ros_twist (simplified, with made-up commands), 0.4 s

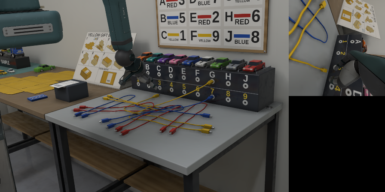R 586 288 51, 65 -20 -73, 30 96 0, 14, tips 15 27 124, 15 67 125, 6 44 74. Base. Camera -28 -909 407, 41 87 -28, 89 -44 -7

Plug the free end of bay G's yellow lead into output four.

twist: {linear: {x: 0.002, y: 0.008, z: -0.003}, angular: {x: 0.00, y: 0.00, z: 0.01}}
gripper: {position: 0.014}
thumb: {thumb_x: 0.000, thumb_y: 0.000, thumb_z: 0.000}
index: {index_x: 0.000, index_y: 0.000, index_z: 0.000}
middle: {middle_x: 0.000, middle_y: 0.000, middle_z: 0.000}
cmd_vel: {linear: {x: 0.000, y: 0.000}, angular: {z: 0.000}}
